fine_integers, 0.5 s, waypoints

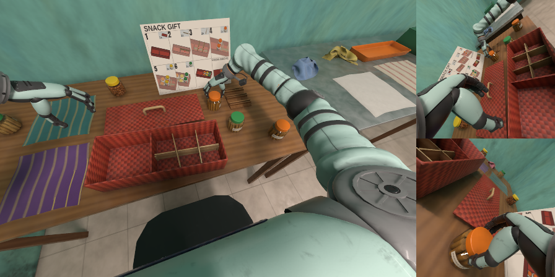R 614 -220 77, 0 0 -100, 26 96 0, 50, tips 13 7 105, 18 70 105, 3 70 105. L 451 220 252, 0 0 -100, -57 82 0, 56, tips 13 -5 104, 18 -74 106, 3 -73 105. Base. Head -17 52. Camera 135 -22 542, 48 -18 -86, -29 -96 4
61405,-22033,7715,-4166,-31132,-7,5048,1254,666,10465,1822,6974,10531,314,6975,10488,45105,22014,25229,-9368,29942,-23,5583,1267,-515,10429,1798,-7370,10550,334,-7346,10542,0,0,0,-2998,9017

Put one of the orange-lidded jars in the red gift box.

61408,-22010,10485,-4165,-31136,-9,3551,1356,2951,10170,1715,5363,10335,335,6123,10310,45099,22016,25228,-9368,29943,-31,5600,1266,-553,10404,1799,-7389,10549,338,-7365,10544,3,-7,0,-2994,9017
